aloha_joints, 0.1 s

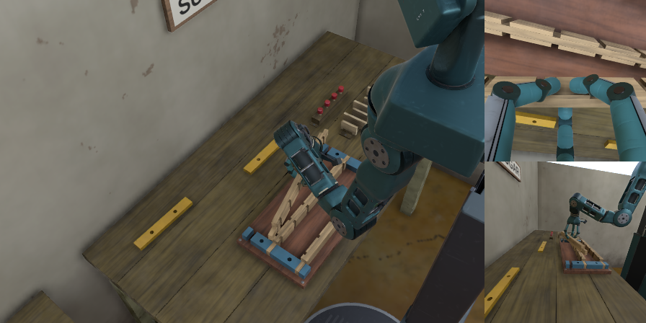R joints 16 5 109 -40 -107 -104, 377 -153 122, 5 2 -100, 29 96 3, 20, tips 0 -16 150, 13 7 150, -21 12 153. Torso joints 842. Base. Camera -101 593 1260, 45 -46 -77, -77 -63 -7
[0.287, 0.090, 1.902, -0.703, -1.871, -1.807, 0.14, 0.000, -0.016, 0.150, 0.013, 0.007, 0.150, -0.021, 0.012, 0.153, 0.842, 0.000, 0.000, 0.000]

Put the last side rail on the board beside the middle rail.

[0.259, 0.144, 1.804, -0.699, -1.936, -1.642, 0.04, 0.000, -0.012, 0.148, 0.006, 0.003, 0.146, -0.004, 0.002, 0.145, 0.842, 0.000, 0.000, 0.000]
